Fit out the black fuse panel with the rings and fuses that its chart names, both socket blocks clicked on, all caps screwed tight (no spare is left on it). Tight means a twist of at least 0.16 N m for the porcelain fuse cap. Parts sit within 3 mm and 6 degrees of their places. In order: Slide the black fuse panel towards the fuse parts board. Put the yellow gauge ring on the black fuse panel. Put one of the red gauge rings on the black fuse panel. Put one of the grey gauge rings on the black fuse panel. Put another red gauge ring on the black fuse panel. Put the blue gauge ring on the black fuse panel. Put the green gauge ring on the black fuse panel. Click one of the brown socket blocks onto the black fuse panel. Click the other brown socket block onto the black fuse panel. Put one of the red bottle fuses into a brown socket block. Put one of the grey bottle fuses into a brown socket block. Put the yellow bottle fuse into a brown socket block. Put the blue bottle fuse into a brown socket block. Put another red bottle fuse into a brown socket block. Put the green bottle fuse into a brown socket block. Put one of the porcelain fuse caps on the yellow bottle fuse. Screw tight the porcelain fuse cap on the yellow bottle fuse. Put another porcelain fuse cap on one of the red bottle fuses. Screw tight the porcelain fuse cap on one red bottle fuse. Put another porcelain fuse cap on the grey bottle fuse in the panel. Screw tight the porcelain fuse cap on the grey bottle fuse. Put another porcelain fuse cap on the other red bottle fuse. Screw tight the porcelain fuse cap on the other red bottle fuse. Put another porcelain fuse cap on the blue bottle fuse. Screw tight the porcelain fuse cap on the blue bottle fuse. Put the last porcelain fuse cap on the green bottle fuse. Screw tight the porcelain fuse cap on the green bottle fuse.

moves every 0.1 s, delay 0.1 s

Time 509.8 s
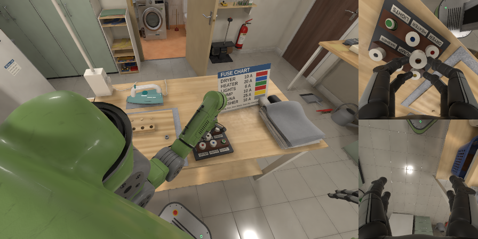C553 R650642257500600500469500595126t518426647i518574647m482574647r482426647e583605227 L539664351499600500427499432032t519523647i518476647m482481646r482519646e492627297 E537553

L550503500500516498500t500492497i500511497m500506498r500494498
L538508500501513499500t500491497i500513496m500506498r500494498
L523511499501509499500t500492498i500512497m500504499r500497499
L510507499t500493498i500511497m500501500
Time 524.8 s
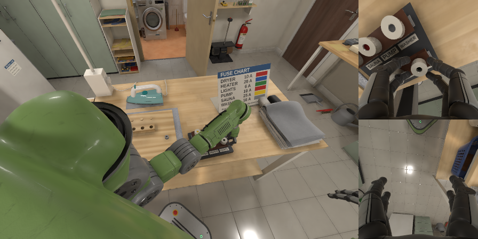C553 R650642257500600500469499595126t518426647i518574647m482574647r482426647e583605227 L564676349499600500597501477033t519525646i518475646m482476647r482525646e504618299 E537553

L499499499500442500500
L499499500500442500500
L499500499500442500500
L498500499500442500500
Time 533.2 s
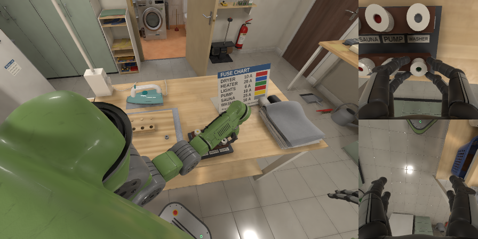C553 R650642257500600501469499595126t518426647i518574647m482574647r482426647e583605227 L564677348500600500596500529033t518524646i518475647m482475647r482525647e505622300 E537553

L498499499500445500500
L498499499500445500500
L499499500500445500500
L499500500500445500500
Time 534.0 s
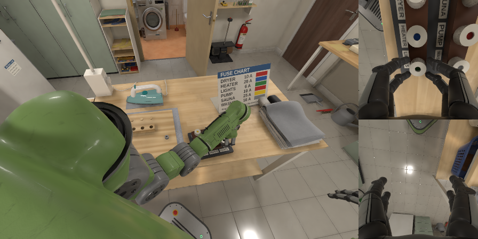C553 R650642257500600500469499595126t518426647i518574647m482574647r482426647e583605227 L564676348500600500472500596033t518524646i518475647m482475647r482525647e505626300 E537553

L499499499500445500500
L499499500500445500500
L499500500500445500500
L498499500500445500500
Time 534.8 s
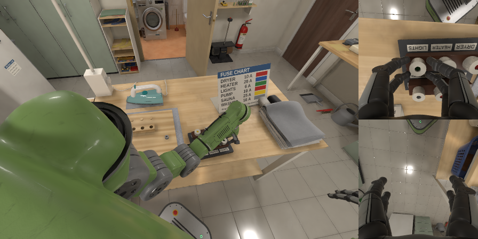C553 R650642257500600500469499595126t518426647i518574647m482574647r482426647e583605227 L564677348500600500402500482033t518524646i518475647m482475647r482525647e505629300 E537553

L499499499500447500500
L499499499500464499500
L499499500500485499500
hold
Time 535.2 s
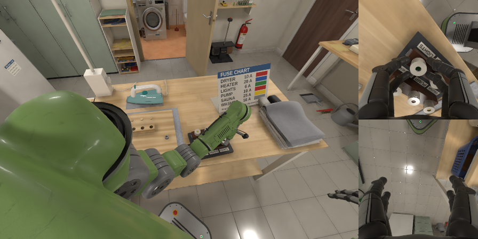C553 R650642257500600500469499595126t518426647i518574647m482574647r482426647e583605227 L564676348500600500443500418033t518524646i518475647m482475647r482525647e505630300 E537553

hold
Lt500498500i500502500m500502500r500498500
L498500499t500493500i500508500m500508500r500492500
Lt500499500i500503500m500502500r500498500
Lt500493498i500511497m500511497r500489497
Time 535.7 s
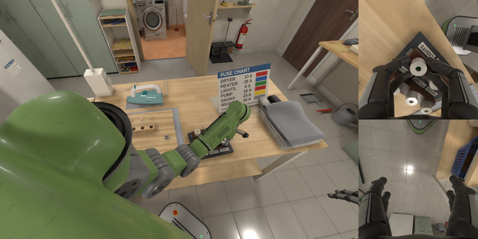C553 R650642257500600500469499595126t518426647i518574647m482574647r482426647e583605227 L564677348500600500445500416028t518522646i518477647m482478647r482522647e505630300 E537553

Lt500496500i500504500m500504500r500496500
Li500504501m500503501r500496501
Lt500501501i500500501m500499501r500501501
L498500500500504500500t500494498i500511496m500510497r500490496
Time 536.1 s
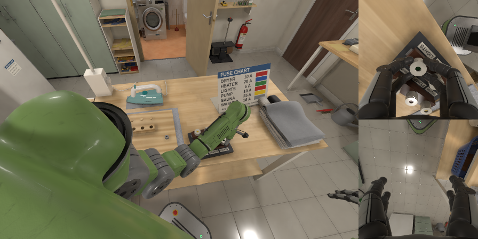C553 R650642257500600500469499595126t518426647i518574647m482574647r482426647e583605227 L564677348500600500445500416018t518517646i518483647m482484646r482516646e505630300 E537553

L499500500500522500500t500487494i500520490m500519491r500481490
L499500500500541500500t500485493i500524488m500522489r500478489
L498499499500552500500m500519491
L498499499500554500500
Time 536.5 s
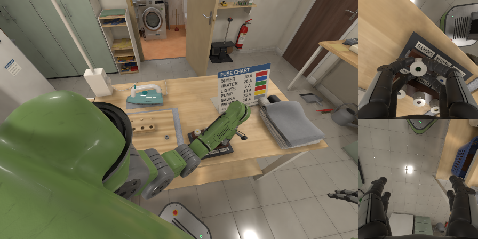C553 R650642257500600500469499595126t518426647i518574647m482574647r482426647e583605227 L564677348500600500424500436013t519514645i518485645m482488645r482513644e505630300 E537553

L498499499500555500500m500518491
L498498499500555500500
L498498499500555500500
L498499499500555500500
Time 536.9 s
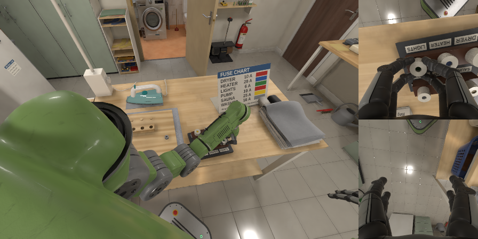C553 R649642257500600500469499595126t518426647i518574647m482574647r482426647e583605226 L564677348500600500400500507013t519514645i518485645m482488644r482512644e505629300 E537553

L498499499500555500500
L497498499500555499500
L497498499500555499500
L497499499500555500500
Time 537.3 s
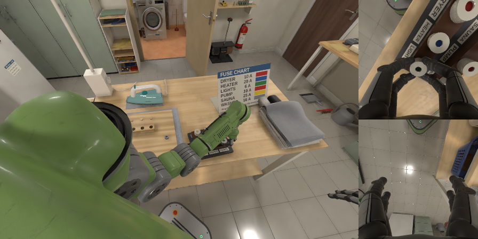C553 R649642257500600500469499595126t518426647i518574647m482574647r482426647e583605226 L564677348500600500434500575013t519514645i518485645m482488644r482513644e505627300 E537553

L497498500501555500500
L497498500500555500500
L497498500500555500500
L497499500500555499500
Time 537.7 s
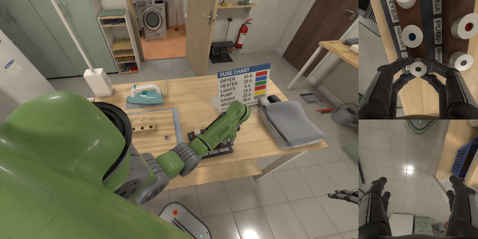C553 R649642257500600501469499595126t518426647i518574647m482574647r482426647e582605227 L564677348500600499505501600013t519514645i518485645m482488644r482513644e504626300 E537553

L497498500501555499500
L497498501501555499500
L497498501500555500500
L497498501500554500500
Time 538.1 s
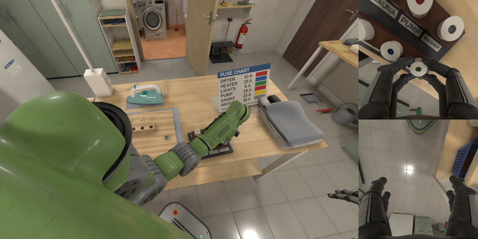C553 R649642257500600501469499595126t518426647i518574647m482574647r482426647e583605227 L564678348500600500574500567013t519514645i518485645m482488644r482513644e504624299 E537553

L498498501500555500500
L498498501500555499500
L498498501500555499500
L498498501501553499500t499490495i501519491m501513494r501484493
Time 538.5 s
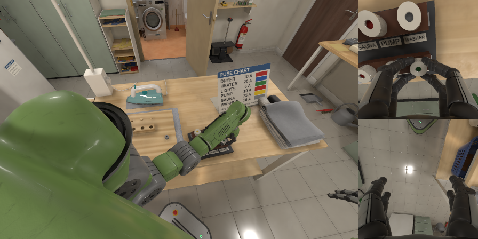C553 R649642257500600501469499595126t518426647i518574647m482574647r482426647e583605227 L564678348499600499600501496012t519514645i518485645m482489644r482513644e504622299 E537553

L499498501501545500500t499488495i501521490m501514493r501481492
L499498501500534500500t498487494i501523489m501514493r501480491
L500498501500519500500i500522490m500515492
L500497501500508499500t496490495i500522490
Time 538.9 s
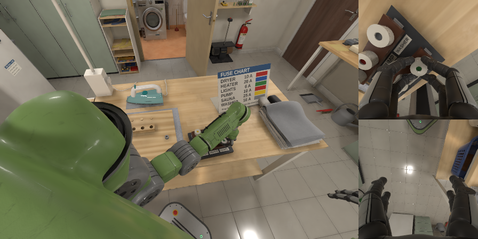C553 R650642257500600501469499595126t518426647i518574647m482574647r482426647e583605227 L564678348499600500579501439010t522511644i518485645m482493643r482512644e504620299 E537553

Lt496493497i500520492m500510494r500484493
Lt496494497i500518492m500508495r500486493
Lt497495497i500516493m500507495r500488494
Lt497501500i500508497m500498499r500496498
L500496501t497515503i500491501m500481503r500514502
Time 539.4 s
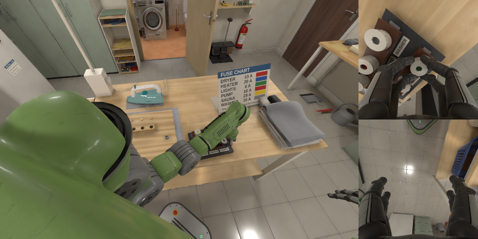C553 R650642257500600500469499595126t518426647i518574647m482574647r482426647e583605227 L564678348500600500575500434010t523511644i518485645m482494643r482511644e504620299 E537553

Lt497525503i500479502m500469504r500525503
Lt497528503i500477501m500467504r500526502
Lt498516500i500484500
Lt498505500i500494500m500492500r500507500
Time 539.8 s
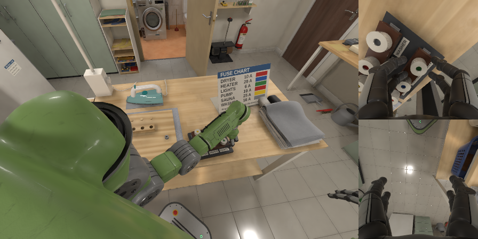C553 R650642257500600500469499595126t518426647i518574647m482574647r482426647e583605227 L564677348500600500575500433055t520536647i518465647m482465647r482535647e504620299 E537553

Lt499500500m500499500
L499498499
L499491500
L498483499500498500500
L496475497500489500500
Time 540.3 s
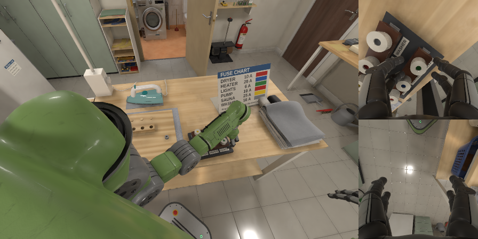C553 R650642257500600501469499595126t518426647i518574647m482574647r482426647e583605227 L564676348500600500574500433060t518538647i518462647m482462647r482539647e504619299 E537553

L492471494500478500500
L486474490500470500500
L481480486500465501500
L478486483499463501500
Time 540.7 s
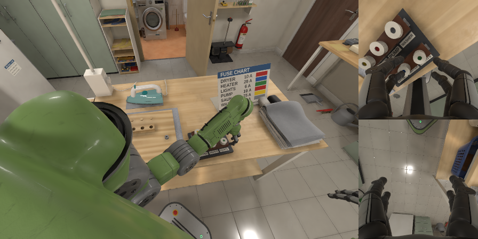C553 R650642257500600500469499595126t518426647i518574647m482574647r482426647e583605227 L561665346501600501589500455060t518538647i518462647m482462647r482539647e502618297 E537553

L478488482499464501500
L478489484499467501500
L481490486499473501500
L488494491499484501500
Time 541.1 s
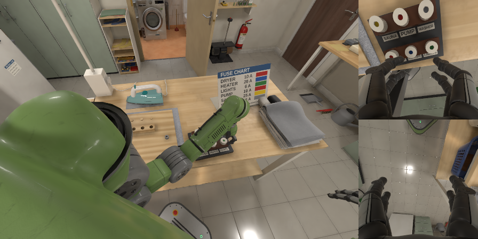C553 R650642257500600501469499595126t518426647i518574647m482574647r482426647e583605227 L553660339500600501600500502060t518538647i518462647m482462647r482539647e496619292 E537553

hold
hold
L499501500500500500500
hold
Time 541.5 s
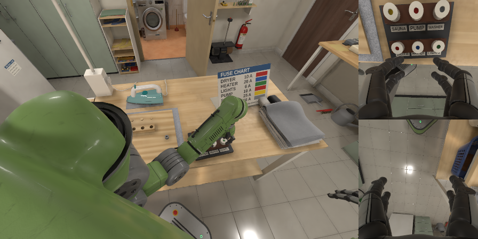C553 R650642257500600501469499595126t518426647i518574647m482574647r482426647e583605227 L551658337500600500599500516060t518538647i518462647m482462647r482539647e494619291 E537553

hold
Le500490500
hold
L498496505t500505500i500494500m500495500r500505500
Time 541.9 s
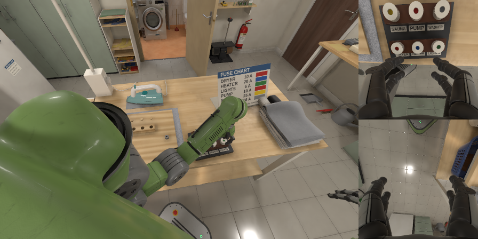C553 R650642257500600500469499595126t518426647i518574647m482574647r482426647e583605227 L551659337500600500599500516060t518538647i518462647m482462647r482539647e494619290 E537553

L497492514t500511500i500489500m500489500r500511500
L495486525t500515500i500485500m500485500r500515500
L493483534
L493482535m500494499
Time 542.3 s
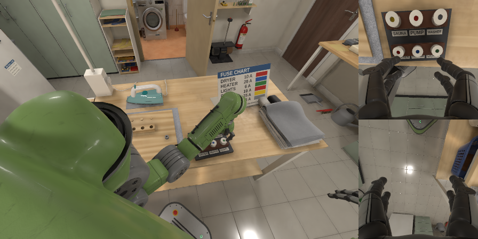C553 R650642257500600501469499595126t518426647i518574647m482574647r482426647e583605227 L550656343500600500599500516081t518549647i518452647m482452647r482548647e495616293 E537553

L494485528
L495490518
hold
L498498501
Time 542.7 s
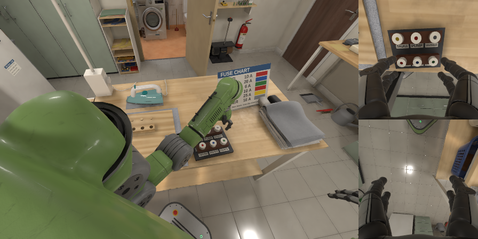C553 R650642257500600500469500595126t518426647i518574647m482574647r482426647e583605227 L548650354500600499599500516092t518554647i518446647m482446646r482554647e497610300 E537553

hold
hold
hold
hold
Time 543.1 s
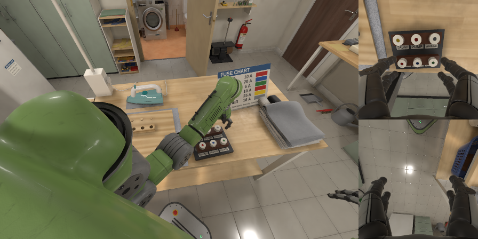C553 R650642257500600501469499595126t518426647i518574647m482574647r482426647e583605227 L547650355500600500599500516092t518554647i518446647m482446646r482554647e497610301 E537553

hold
hold
hold
hold
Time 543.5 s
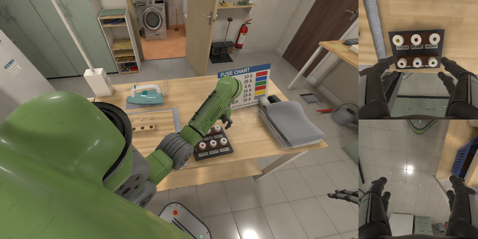C553 R650642257500600500469500595126t518426647i518574647m482574647r482426647e583605227 L548650355500600500599500516092t518554647i518446647m482446646r482554647e497610300 E537553

L499499499
hold
hold
hold
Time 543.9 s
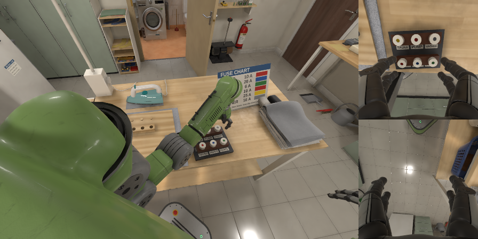C553 R650642257500600500469499595126t518426647i518574647m482574647r482426647e583605227 L548650355500600500599500516092t518554647i518446647m482446646r482554647e497610301 E537553

done
